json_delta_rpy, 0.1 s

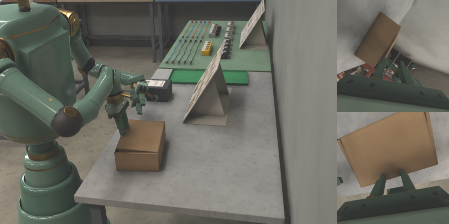R 374 10 106, 16 2 -99, 6 -100 -1, 40. L 387 173 117, 38 -91 -15, 38 0 92, 34. Base. Camera 886 -1151 805, -25 86 -45, 97 26 -4

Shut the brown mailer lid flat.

{"right": {"position": {"x": -0.5, "y": -0.1, "z": -2.5}}}
